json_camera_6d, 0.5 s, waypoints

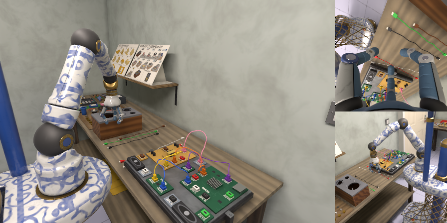R -302 51 1065, -2 95 33, 82 -17 55, 52, tips 0 -39 146, 27 16 147, -28 16 147. Base. Camera 588, 2 -94 -33
{"arm": {"position": [-0.302, 0.051, 1.065], "rotation": [-0.577, -0.275, 0.769, 0.817, -0.175, 0.550], "gripper": 0.052, "thumb": [0.000, -0.039, 0.146], "index": [0.027, 0.016, 0.147], "middle": [-0.028, 0.016, 0.147]}, "base": [0.000, 0.000, 0.000]}

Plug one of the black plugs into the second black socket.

{"arm": {"position": [-0.325, 0.144, 1.118], "rotation": [-0.618, -0.274, 0.736, 0.786, -0.187, 0.590], "gripper": 0.053, "thumb": [0.000, -0.040, 0.147], "index": [0.028, 0.015, 0.147], "middle": [-0.028, 0.015, 0.146]}, "base": [0.000, 0.000, 0.000]}
